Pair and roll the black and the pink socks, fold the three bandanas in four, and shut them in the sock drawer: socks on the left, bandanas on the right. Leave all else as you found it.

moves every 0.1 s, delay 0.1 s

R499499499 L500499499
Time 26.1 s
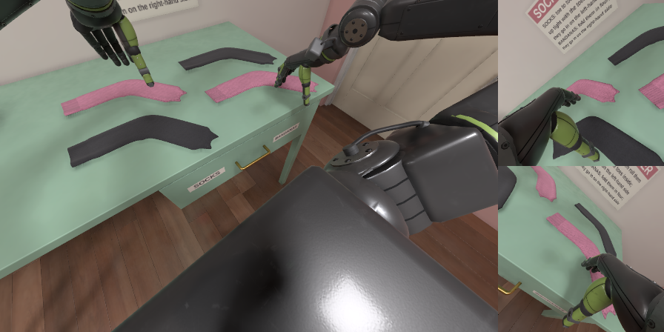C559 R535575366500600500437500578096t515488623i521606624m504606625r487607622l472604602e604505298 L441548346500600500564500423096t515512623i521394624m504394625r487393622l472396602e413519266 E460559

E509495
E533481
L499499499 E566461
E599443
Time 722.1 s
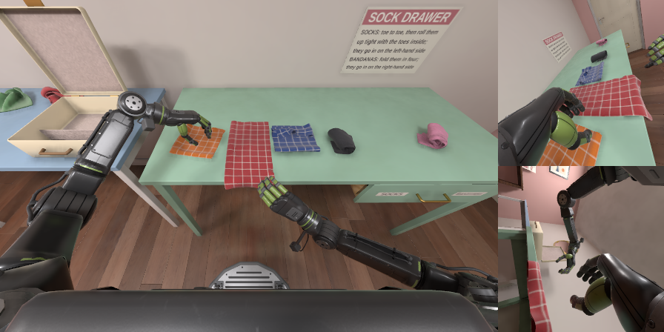C552 R518615323456514589430432476038t514521624i521573625m504573625r487574622l472576610e616599246 L459602363532595500418527449038t515480624i521427625m504426625r487426622l472424609e398585287 E500552

R511503501488501507500 L502511465512492491500
R511504501488500507500t500497500i500502500m500503500r500503500l500502500 L502511465511492491500t500503500i500497500m500497500r500498500l500498500
R511504501488500507500t500498500 L502511466512492492500m500498500
R511504501488500507500t500497500i500502500m500502500r500503500l500503500 L502511466512493492500t500503500i500497500m500497500r500497500l500497500
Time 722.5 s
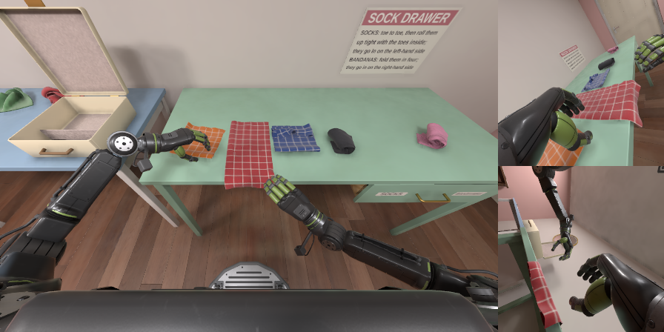C552 R523617323455525585438422490044t515518624i521576625m504576625r487577622l473579610e619596246 L460606349543588521430547446043t515483624i521424625m504424625r487423622l472421609e388593264 E500552

R510504502488500507500 L503512466512493491500
R510504503489501507500t500497500i500503500m500503500r500503500l500503500 L504514468512492491500t500503500i500497500m500497500r500497500l500497500
R512506504488501507500 L506517475511493491500
R513508506487500508500t500497500i500504500m500503500r500503500l500503500e505492505 L507520481510494491500t500503500i500497500m500497500r500497500l500497500
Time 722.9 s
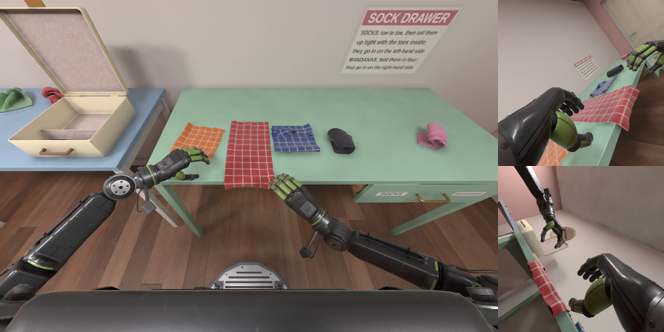C552 R528620324451535580447415505049t515515624i521578625m504579625r487580622l473582610e621593245 L461611336550576542444565449049t515485624i521421625m504421625r487420622l472418609e385597240 E500552

R514511509487500508500 L509525489510495492500
R515513512486500508500t500496500i500503500m500503500r500503500l500503500 L512528495509496492500t500503500i500497500m500497500r500497500l500497500
R515514513485500509500t500497500 L514529499509497492500
R512514515486500509500i499502500r500502500l500502500 L514529502509497492500t500502500i500498500m500498500r500498500
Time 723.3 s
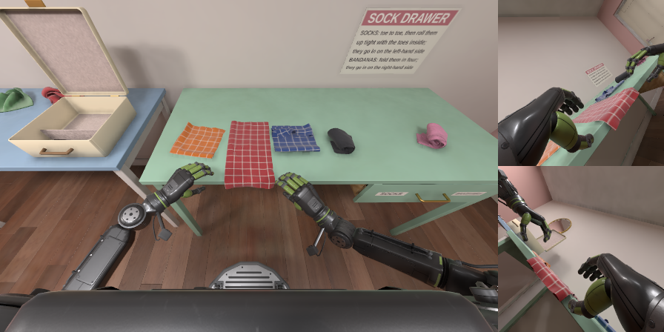C552 R533625328447544572458412523055t515512624i522582625m504582625r487583622l472585610e622590248 L465621331555561557458579456055t515488624i521418625m504418625r487417622l472415609e405613224 E500552

R504514519491500507500m500501500 L515525511507498494500
R496511524496500504500 L517518519505499496500
R492508522499500502500 L514511520503500497500
R492504516500501501500 L508505515502500498500
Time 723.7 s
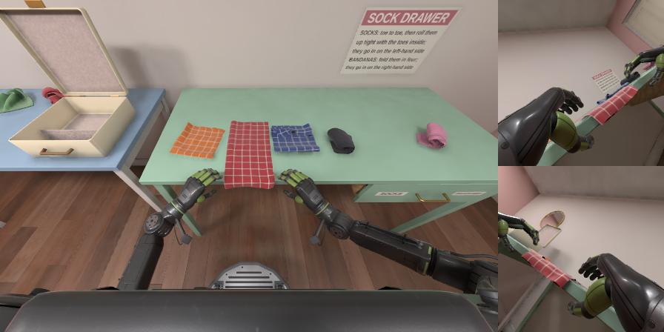C552 R536630334442548566467412535059t515510624i521584625m504584625r487584622l472587610e619593253 L471630334558550564466587463058t514490624i521416625m504416625r487416622l472414609e428623224 E500552

R496501507 L503501507
R499499501501500500500
L500499499
R499499500500500500500
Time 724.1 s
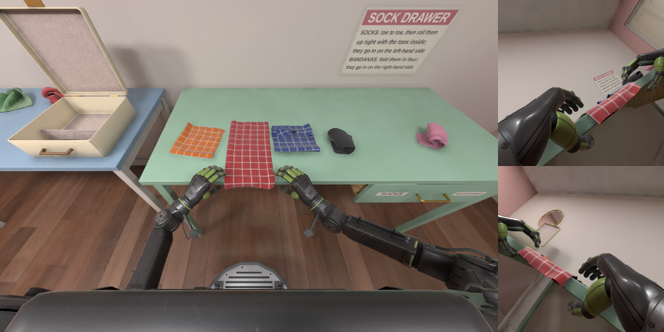C552 R534632340441547566469412535059t515510624i521584625m504584625r487584622l472587610e617595255 L475632339559547566469589466059t514490624i521416625m504416625r487416622l472414609e431624228 E500552

hold
hold
hold
L499500500
R499500499 L498500500
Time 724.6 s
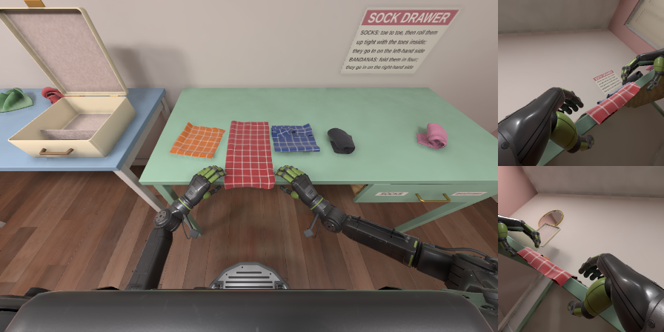C552 R534632340441547566469412535059t515510624i521584625m504584625r487584622l472587610e617595255 L475632339559547566469588465059t514490624i521416625m504416625r487416622l472414609e431624228 E500552

hold
R499499500
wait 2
L501500500
L503499501
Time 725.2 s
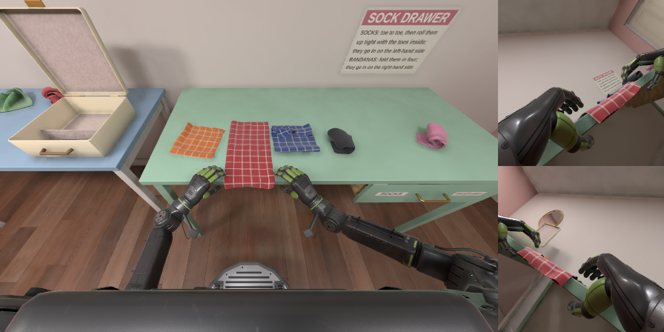C552 R533632340441547566469412535059t515510624i521584625m504584625r487584622l472587610e617596255 L475632339559547566469588465059t514490624i521416625m504416625r487416622l472414609e431624228 E500552

L505499501e496499501
L507499501e495499501
L508499501e499500501
L508499501e502501501
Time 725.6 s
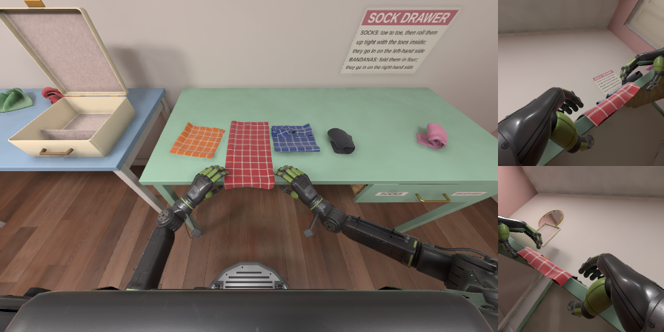C552 R533632340441547566469412535059t515510624i521584625m504584625r487584622l472587610e617596255 L477632340559547566469588465059t514490624i521416625m504416625r487416622l472414609e430624229 E500552

L508499501e500500501
L508499501i500501500e498500502
L508499501
L507499500500499500500
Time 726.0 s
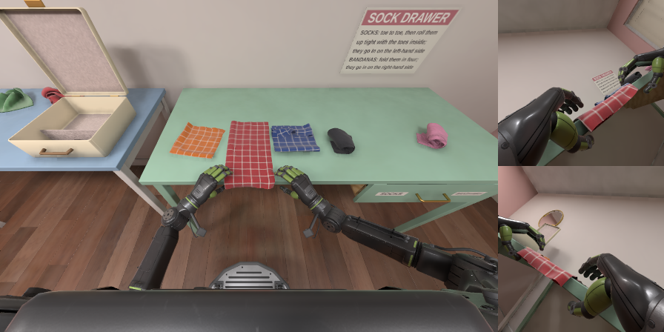C552 R533632340441547566469412535059t515510624i521584625m504584625r487584622l472587610e617595255 L481632340559547566468588465059t514490624i521417625m504416625r487416622l472414609e430624230 E500552

L508498499
L508499499t501498500i500501500r500502500l501501500e497499501
L506498498499500500500t501499500m500502500e493498501
L503496496498500501500m500501500r500504500l500504500e493498498
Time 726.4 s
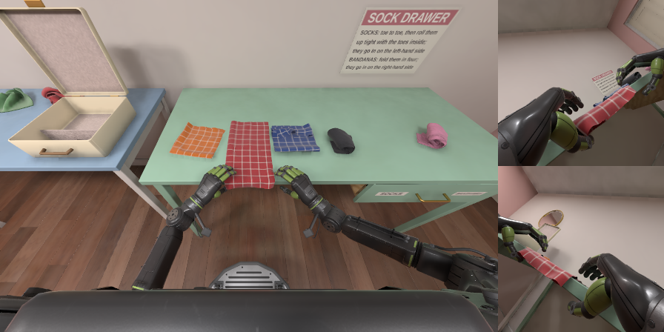C552 R533632340441547566469412535059t515510624i521584625m504584625r487584622l472587610e617596256 L485632340559547566469588465058t515489624i521417625m504416625r487416622l472414609e431625230 E500552

L502495495498500502500t500495500i500503500m500502500r500506500l500506500
L501495496498500502500t500497500m500503500r500502500l500502500
L500496497498499502500t500491499i500504500r500504500l500503500
L500496498498499502500t500488499i500506500m500504499r500503500l500503500
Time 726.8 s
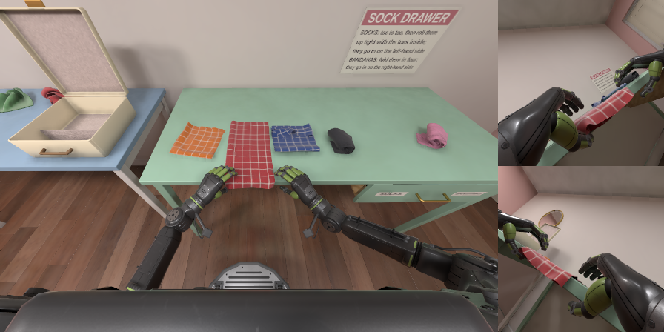C552 R533632340441547566469412535059t515510624i521584625m504584625r487584622l472587610e617596256 L486630339557551565466586462052t515486624i521420625m504419625r487421622l473419609e427623229 E500552

L500496498498499502500t500487499i500507500m500504499r500504500l500505500
L499495498498499501500t501489499i500507499m500505499r500504500l500505500
L499494498498499501500t500502500i500499500m500502500r500499500l500499500
L499493498498499502500t500501500i500499501m500499501r500501500l500500499
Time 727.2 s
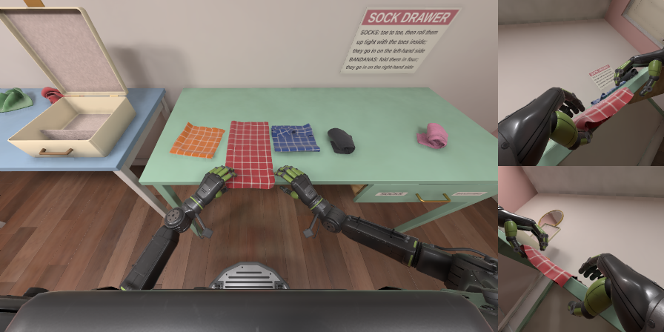C552 R533632340441547566469412535059t515510624i521584625m504584625r487584622l472587610e617596255 L486630338555554564465584459037t516478624i521428625m504424624r487425622l472424609e422622229 E500552

L499496499498499502500i500497501m500501501r500499500l500498500
L500496499498499501500t499501500m500499500r500503500l500502500
L500497499498500501500t500494500i500502500m500501500r500504500l500504500
L499497499499500502500t500497500i500503500m500504500r500502500l500503500
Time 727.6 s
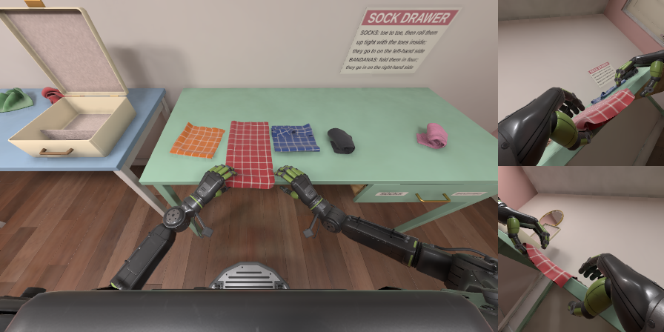C552 R533632340441547566469412535059t515510624i521584625m504584625r487584622l472587610e617596255 L486628337553557563464582456042t515481624i521425626m504424625r487425622l472423609e415619232 E500552

L499497499499499502500t500492499i500505499m500503500r500503500l500504500
L500497498t500499500i500503500m500504500r500501500l500501500
L500496499499500501500t500496500i500503500m500501500r500504500l500504500
L499497499498499501500t501491498i500505499m500502499r500504500
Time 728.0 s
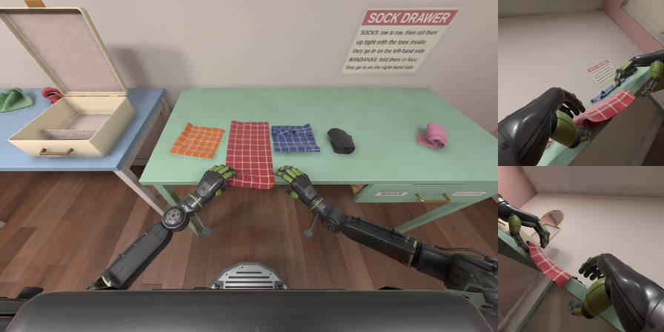C552 R533632340441547566469412535059t515510624i521584625m504584625r487584622l472587610e617596255 L486627337551560562462580454032t515475624i521429625m504428625r487429622l472427609e407616236 E500552

L498498499t500499500i500501500m500501500r500504500l500504500
L499499499499500501500t499503500i500499500m500502500r500498500l500498500
hold
Lt500504501
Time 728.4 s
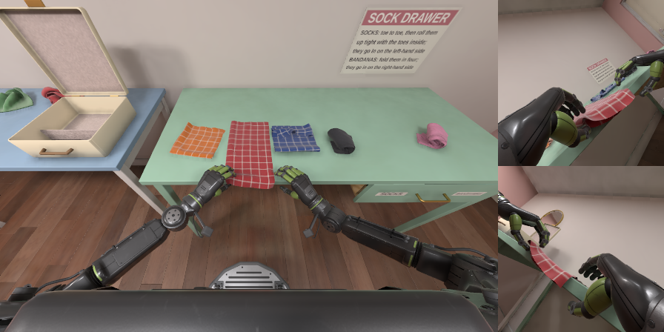C552 R533632340441547566469412535059t515510624i521584625m504584625r487584622l472587610e617596255 L485627337549562561461579452029t515474624i521431625m504429625r487431622l472429609e398610243 E500552

L500499499t500502501
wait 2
L500499499
L500499498
L501498497
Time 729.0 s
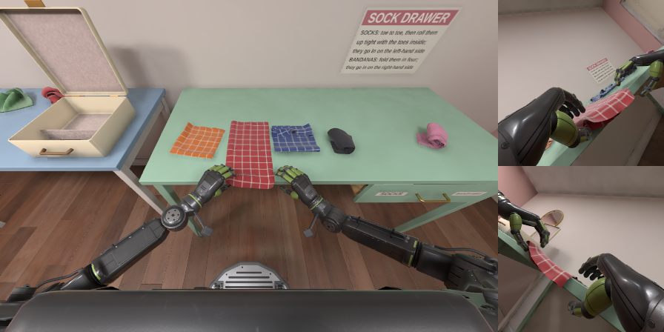C552 R533632340441547566469412535059t515510624i521584625m504584625r487584622l472587610e617596255 L485626336549562561461579452032t515477625i521430625m504430625r487429622l472428609e398609244 E500552

L501497496
L501497496500500499500
L501498495
L501498495
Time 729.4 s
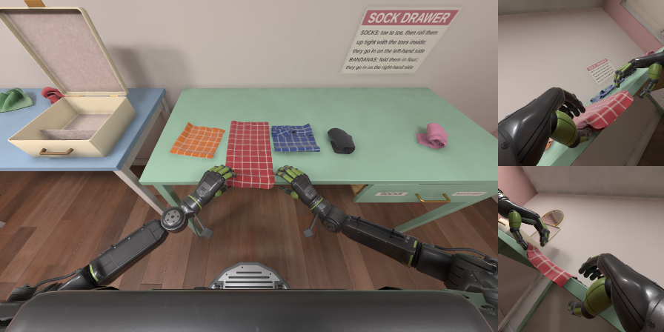C552 R533632340441547566469412535059t515510624i521584625m504584625r487584622l472587610e617596255 L486626335550562561462579452032t515477625i521430625m504430625r487429622l472428609e397608244 E500552

L501498495
L501499496
hold
hold
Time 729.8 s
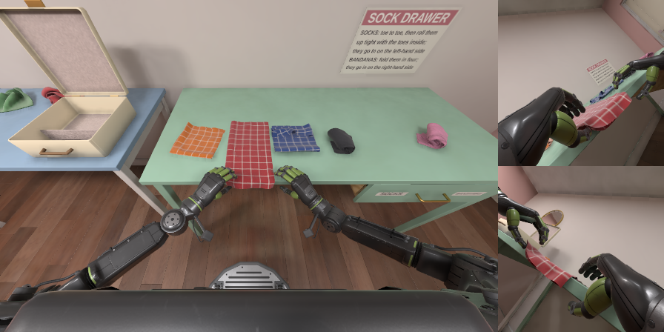C552 R533632340441547566469412535059t515510624i521584625m504584625r487584622l472587610e617596255 L486625333550562561462579452032t515477625i521430625m504430625r487429622l472428609e396608243 E500552

L499499499
hold
hold
R498499500 L500500500
R496499500 L500500501t500498499r500504500l500504500
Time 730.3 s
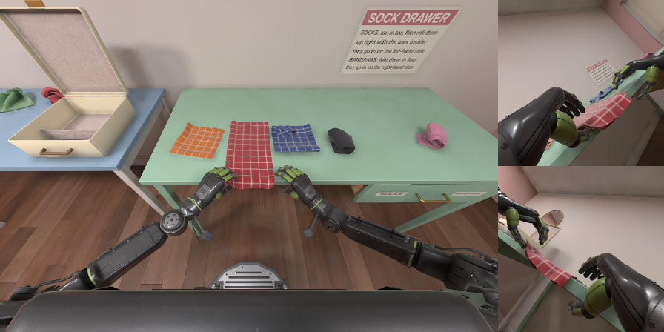C552 R533632340441547566469412535059t515510624i521584625m504584625r487584622l472587610e617596255 L486625333550562561462579452032t515477625i521430625m504430625r487429622l472428609e396608242 E500552

R493499500 L500500502t500499500m500501500r500501500l500501500
R491499500 L499500503500500501500t500499500m500499500r500503500l500503500
R490499500 L499500503t500495499i500502500m500501500r500503500l500503500
R490499500 L499500503500500501500t500499500m500502500r501500500l501500500
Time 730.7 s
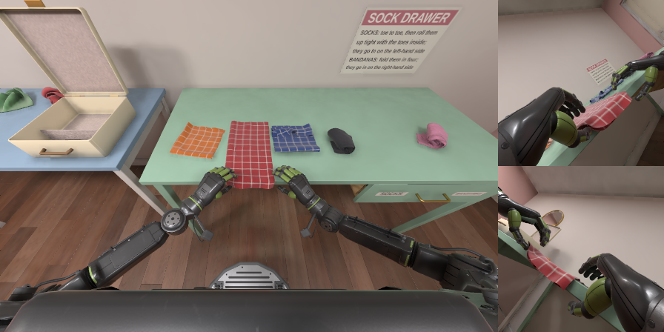C552 R531632340441547566469412535059t515510624i521584625m504584625r487584622l472587610e615597256 L486626334549562561461579452030t515476624i521430625m504430625r487431622l472430609e396608244 E500552

R489499500 L499501502499500501500t500495499m500502500r500503500l500502500
R489499500 L499500502t500500501i500502500m500503500r500499500l500499500
R490499500 L500500503499500501500t500494499i500503500m500501500r500503500l500503500
R490499499i500499500m500499500r500499500 L500500503499499501500t500500501m500502500r500500499l500501500
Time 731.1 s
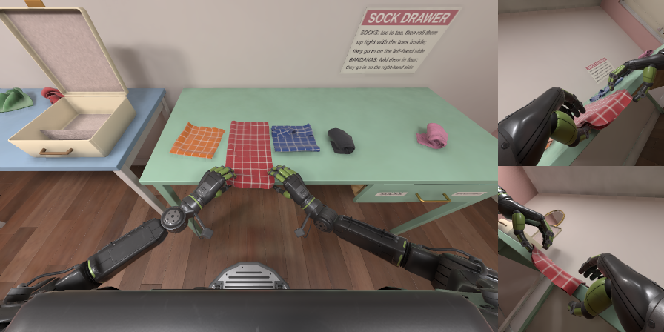C552 R526632340441547566469412535059t515510624i521584625m504584625r487584622l472587610e613600256 L486626335549563561460578451025t515472624i521432625m504432625r487434622l472432609e395606246 E500552

R490499499 L500500502499499501500t500494499i500503500r500504500l500505500
R490498500t500502500l500498500 L500500501499499501500t500500501i500503500m500504500r500502500l500502500
R493498499t500501500l500500499 L499500501t501493498i500504499m500502499r500504500l500504500
R496499498l500499500 L499501500499500501500t500499500i500504500m500504500l500502500
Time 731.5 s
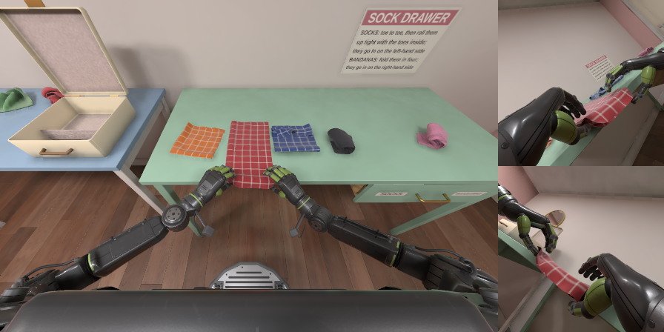C552 R522632340441547566469412535058t515510624i521583625m504583625r487584622l472586610e611602256 L486627336547565560460576449018t515468624i521436625m504434625r487436622l472435609e393604250 E500552

R498499498 L499501499t500496499i500502500m500501500r500504500l500503500
R499498498499500499500l500499500 L499500498t501490497i500505499m500502500l500502500
L499501497499500500500t499498501i500503501m500504501l500502500
R500498498e503497502 L499501498i500503501r500504500l500504500
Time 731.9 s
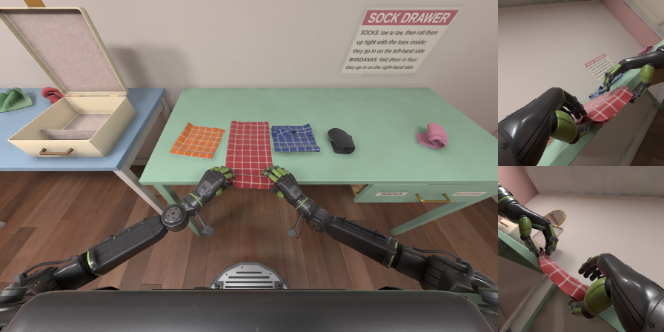C552 R521632340441548565468412536057t515511624i521583625m504583625r487584622l472585610e610603256 L485627336546566559459575449010t516464623i521440625m504437625r487440622l472438609e393603250 E500552

Re502497502 L499501499t499503502i500503501m500504500
R500498499t500501500r500496500l500496500 L499501498t500498501i500506500m500506500r500505500l500505500
Ri500499500m500499500r500499500l500499500 L499500498t500496500i500507499m500506499r500505500l500505500
R500499498l500501500 Lt500495500i500507499m500505500r500505500l500505500
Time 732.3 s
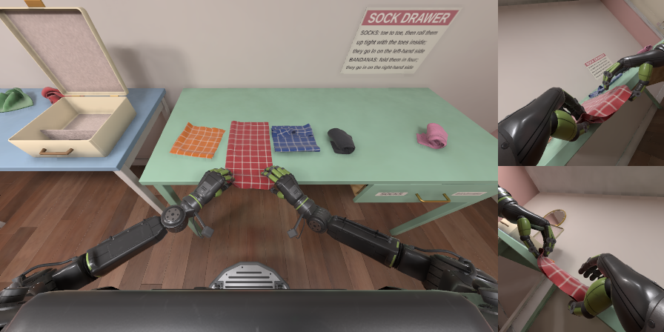C552 R521631339441548565468412536057t515511624i521583625m504583625r487583622l472584609e611602256 L485628335546566559459575448005t515463624i521444626m504442625r487444622l472442609e392603250 E500552

Lt500494500i500506499m500506500r500505500l500505500
Lt500493500i500506499r500505500l500505500
Lt500495499m500506499r500504500
Lt501487496i499508498m500504498
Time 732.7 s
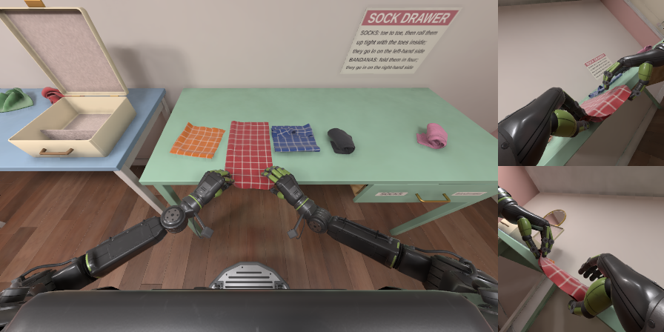C552 R521631339441548565468412536056t515512624i521582625m504582625r487582622l472585609e611602256 L485628335546566559459575448000t515462626i521448626m504448627r487450622l472449609e392603250 E500552

Lt502473489i498514494m501508495
Lt504462482i497520491m501511494
Lt505460480i497522490m501512494
hold
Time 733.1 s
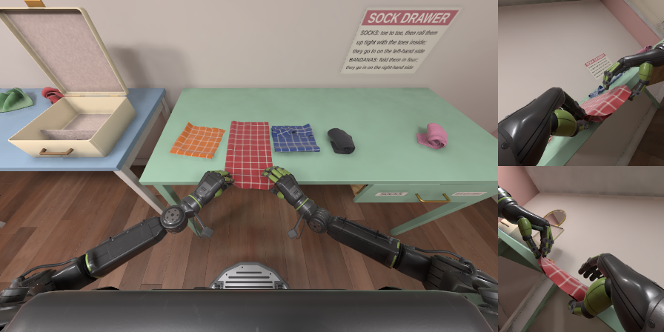C552 R521631339441548565468412536056t515512624i521582625m504582625r487582622l472585609e611602256 L485628335546566559459575448000t515462626i521447626m504448626r487453622l472451609e392603249 E500552

hold
R500498499499500499500t500501500r500496500l500495500
R500497498
R500496497498501498500t500506500i500497500m500498500r500495500l500495500
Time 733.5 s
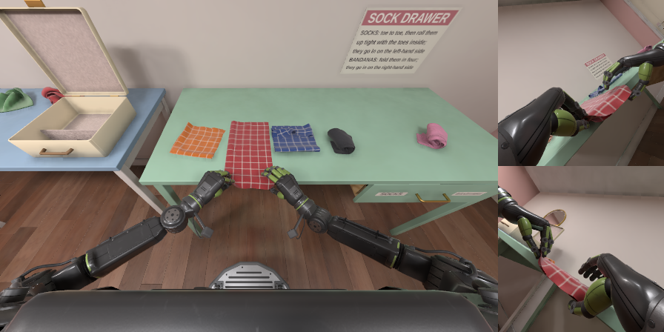C552 R521631339441548565468412536056t515512624i521582625m504582625r487582622l472585609e611602255 L485628335546566559459575448000t516462626i523448626m504448626r487453622l472451609e392603250 E500552

R499494496497502498500t500503500i500496500m500497500r501500500l501500500
R499495496497501498500t500509500i500495500r500498500l500498500
R500496496t500501500m500497500r500500499l501500500
R501496497499501498500t500506500i500497500r500495500l500496500
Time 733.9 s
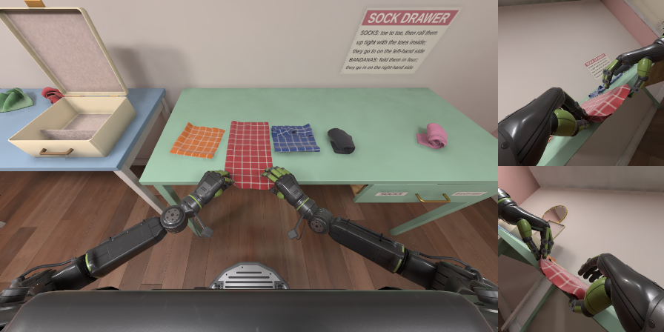C552 R520630338444553564466415540048t515516624i520579625m504580625r488578622l473580609e611603252 L485628335546566559459575448000t516462626i523448626m504448626r487453622l472451609e392603250 E500552

R500496497498501498500t500499500m500497500r500499500l500499500
R500496496498501499500t500504500i500498500m500499500r500495500l500495500
R500496497499501499500t500499500i501500500r500499500l500498500
R500497497498501498500t500504500i500498500m500499500r500496500l500496500
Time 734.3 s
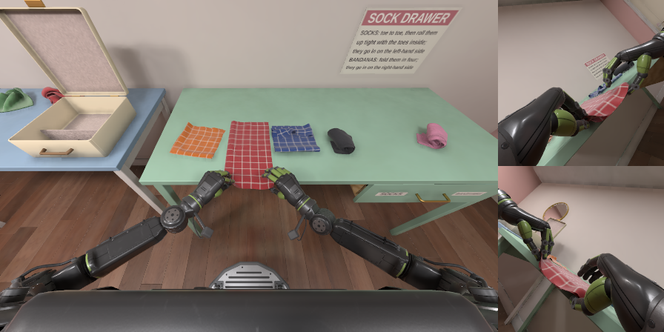C552 R521628336446555563464417542042t515519624i520576625m504577625r487575622l473578609e611604249 L485628335546566559459575448000t516462626i523448626m504448626r487453622l472451609e392603250 E500552

R500496498498501498500t499500500i500497500m500496500r501500500l500501500
R500495498498501498500t500505499m500498499r500497500l500498500
R499494498t500501500i500497500m500496500r500499500l500499500
R496494498498500499500t501505500i500498500m500499500r500496500l500496500e472523473
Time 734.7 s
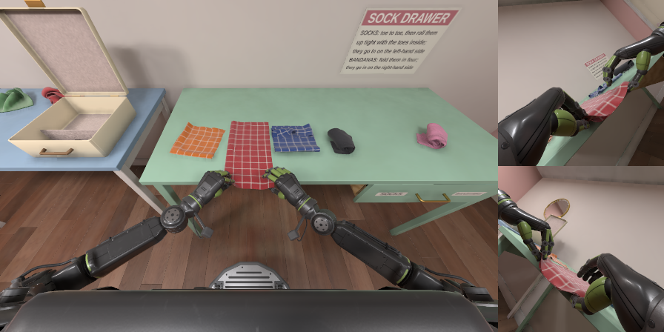C552 R521627335449559562462419545037t515522624i521573625m504574625r488573622l473575609e609607243 L485628335546566559459575448000t516462626i523448626m504448626r487453622l472451609e392603250 E500552

R500494498498501498500t500499500m500497500r500501500l500499500e455532460
R504498497t500504500i500497500m500499500r500496500l500496500e463523467
R503498497t500498500i501500500m500498500r500502500l500502500e482509485
Rr500501500l500502500e493503495 L500500500
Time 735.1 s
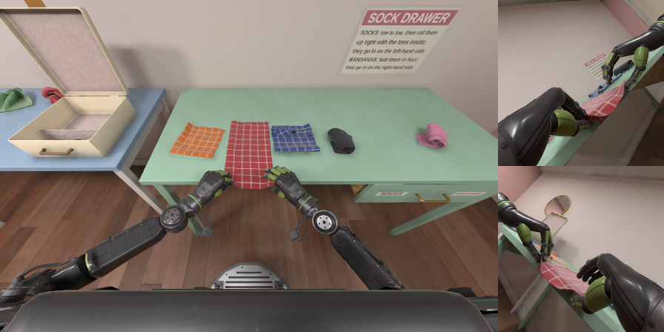C552 R521625334450562561461421548033t515524624i521571625m504572625r488571622l472572609e595616231 L485628335546566559459575448000t516462626i523448626m504448626r487453622l472451609e392603250 E500552

R500499501499500500500i500501500e498501500
Re500500501
R500499500
hold
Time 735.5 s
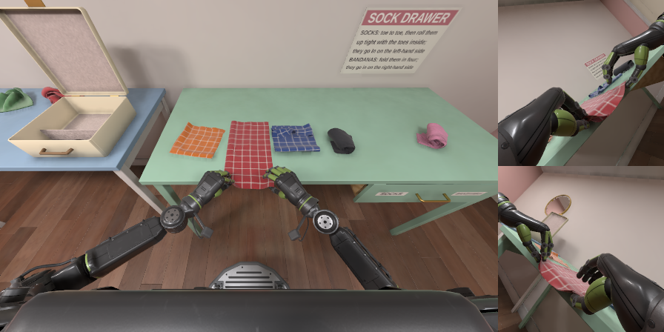C552 R521625334450562561461422548033t515523624i521571625m504571625r488571622l472574609e593617230 L485628335546566559459575448000t516462626i523448626m504448626r487453622l472451609e392603250 E500552

hold
hold
R500500501l500499500
R500500503t500501500r500496500l500496500
R500501505500501499500t500505500i500497500m500499500r500494500l500494500
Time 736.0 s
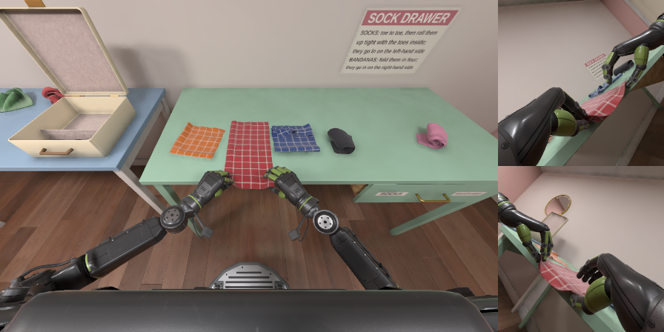C552 R521625334450562561461422548033t515523624i521571625m504571625r488571622l472574609e594617230 L485628335546566559459575448000t516462626i523448626m504448626r487453622l472451609e392603250 E500552

R500501506499501498500t500504500i500496500m500496500r500497500l500497500
R500501505t500509498i500495499m500497499r500497500l500497500
R500500505498501499500t500503500i500496500m500496500
R501501504498501498500t500505499i500497500m500499500r500496500l500496500
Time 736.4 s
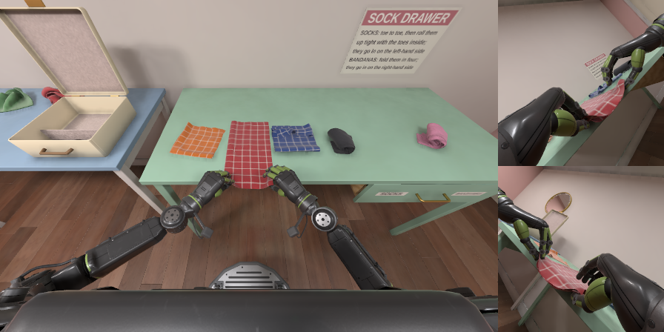C552 R521626336452563561460423549025t515528624i521567625m504568625r488567622l472569609e590619231 L485628335546566559459575448000t516462626i523448626m504448626r487453622l472451609e392603250 E500552

Rt501512497i500494498m500497499
R501501500499501499500t500500501i500499500m500499500r500496500l500496500
R501501499t501507498i500496499m500497499r500497500
R501501499t499496502i500500501m500497501l500498500
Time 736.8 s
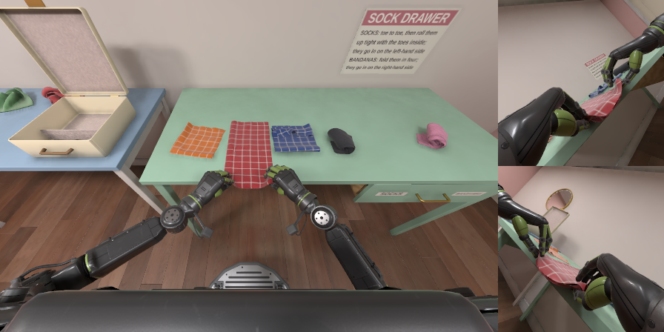C552 R521626337454566560459425552012t516537622i521562624m504565624r488563622l472565609e586621230 L485628335546566559459575448000t516462626i523448626m504448626r487453622l472451609e392603249 E500552

R502501499t499500501i500498501m500496501r500497500l500497500
R502501499t499498502i500498501m500497501r500497500
R501501498499500500500t500502501i500496500m500495500r500495500l500494500
R501501498t500504500i500495500m500495500r500495500l500494500
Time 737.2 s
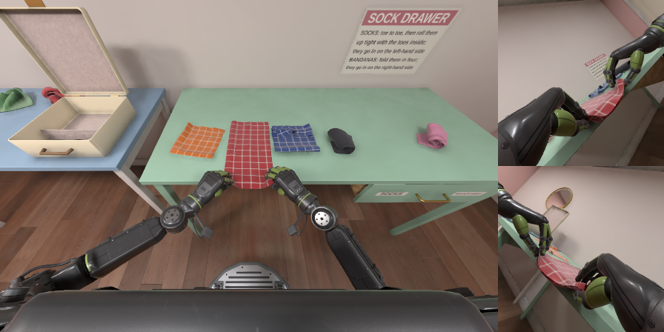C552 R522627337454566560459425552012t515534624i521561625m504562625r488559622l472561609e586620229 L485628335546566559459575448000t516462626i523448626m504448626r487453622l472451609e392603249 E500552

Rt500505500i500495500m500495500r500495500l501494500
R501501499t500505500i500495500m500495500r500494500l501494500
Rt500504500i500495500m500495500r500494500l500494500
Rt500505500i500495500m500495500r500494500l500495500
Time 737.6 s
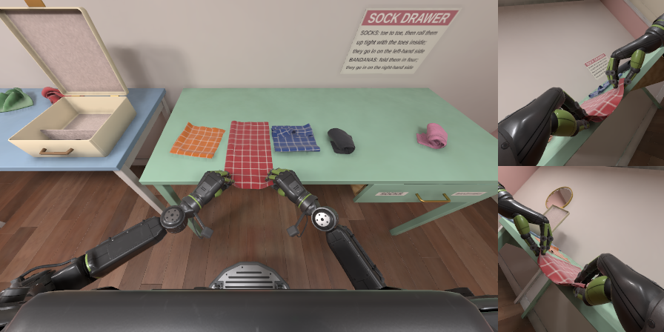C552 R522627336455567559459425553003t515538624i521556625m504556626r488554622l472555609e587620229 L485628335546566559459575448000t516462626i523448626m504448626r487453622l472451609e392603250 E500552

Rt500506499i500494499m500494499
Rt500508499i500492498m500493499
Rt501511497m500497498
Rt502524491i499486495m501493496
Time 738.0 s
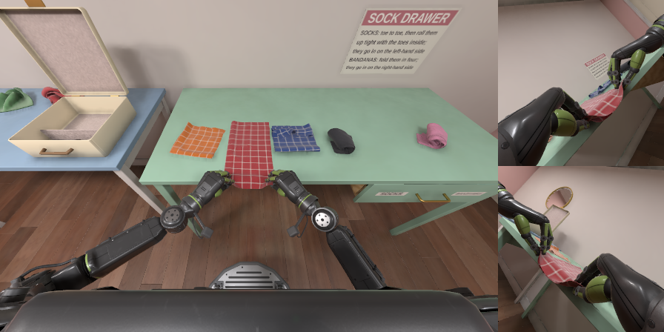C552 R522628336455567559459425553000t515538626i521553626m504552627r487549622l472549610e587620229 L485628335546566559459575448000t516462626i523448626m504448626r487453622l472451609e392603250 E500552

Rt504537483i497480491m501489494
Rt504540480i497478490m501488494
hold
Rm501487493
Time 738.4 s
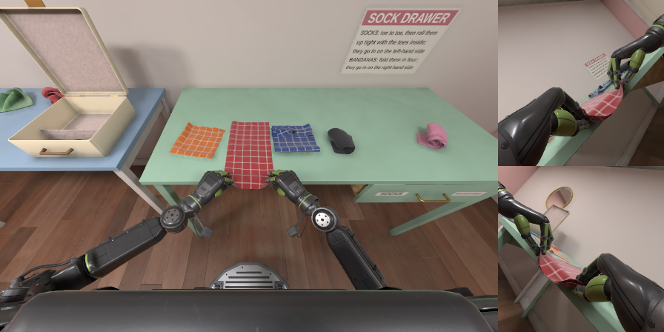C552 R522628336455567559459425553000t516539626i523552626m504553627r487548622l472549609e587620229 L485628335546566559459575448000t516462626i523448626m504448626r487453622l472451609e392603250 E500552

hold
hold
hold
hold
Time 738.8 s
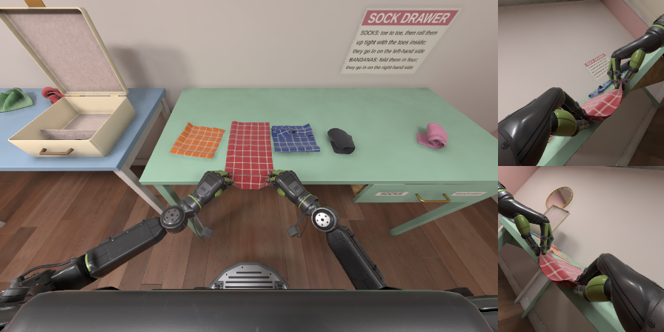C552 R522628336455567559459425553000t515539626i521552626m503553626r487548622l472549609e587620229 L485628335546566559459575448000t516462626i523448626m504448626r487453622l472451609e392603250 E500552

Rr501495497
hold
Rr501496498
hold
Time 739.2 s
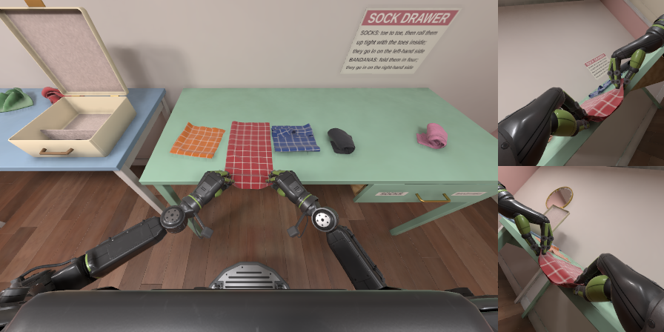C552 R522628336455567559459425553000t515538626i521551626m503552626r488546621l472549609e587620228 L485628335546566559459575448000t516462626i523448626m504448626r487453622l472451609e392603250 E500552

hold
hold
hold
hold
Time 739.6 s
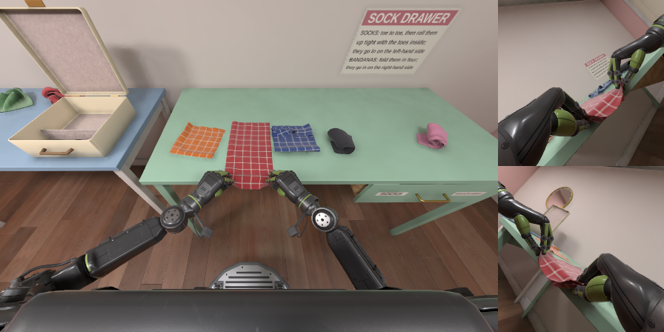C552 R522628336455567559459425552000t515538626i521551626m503551626r488544620l472549609e587620229 L485628335546566559459575448000t516462626i523448626m504448626r487453622l472451609e392603250 E500552

hold
hold
hold
hold
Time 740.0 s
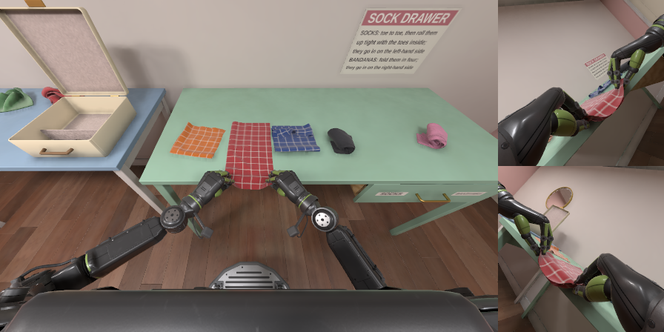C552 R522628336455566559459425552000t515539626i521552626m503552626r489543620l472549609e587620229 L485628335546566559459575448000t516462626i523448626m504448626r487453622l472451609e392603250 E500552

hold
hold
hold
R501497500499499500500 L500496501499502500500
R501494500499498500500 L499493501499503500500
